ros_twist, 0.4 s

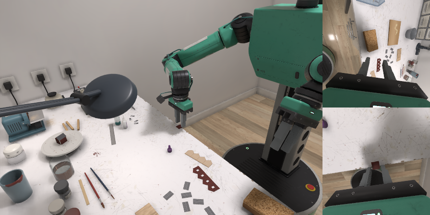R 528 -185 24, 0 -1 -100, 1 -100 1, 29. L 530 244 179, 50 0 -86, 84 -21 49, 38. Camera 998 427 560, -45 -74 -51, -83 55 -7

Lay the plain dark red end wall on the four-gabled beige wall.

right_twist: {linear: {x: -0.022, y: 0.000, z: -0.003}, angular: {x: 0.00, y: 0.00, z: 0.00}}
right_gripper: {position: 0.029}
left_twist: {linear: {x: 0.001, y: 0.000, z: 0.000}, angular: {x: 0.00, y: 0.00, z: 0.00}}
left_gripper: {position: 0.038}
